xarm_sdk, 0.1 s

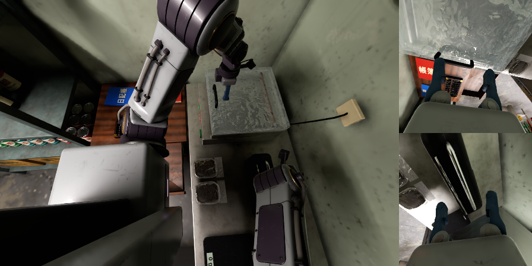R 414 60 1043, 28 -2 -96, 95 -12 28, 72. L 292 433 1076, 0 0 -100, 0 -100 0, 72. Base. Camera 164 56 1578, 3 36 -93, 100 -7 0
right.set_servo_cartesian([414.0, 60.3, 1043.0, 163.7, -0.5, 83.2])
right.set_gripper_position(850)
left.set_servo_cartesian([291.5, 433.2, 1076.1, -180.0, 0.0, 0.0])
left.set_gripper_position(850)
base.move(0.0, 0.0, 0.0)

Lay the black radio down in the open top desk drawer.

right.set_servo_cartesian([421.7, 59.5, 1039.9, 162.7, 0.0, 88.7])
left.set_servo_cartesian([291.6, 433.2, 1076.0, -180.0, 0.0, 0.0])
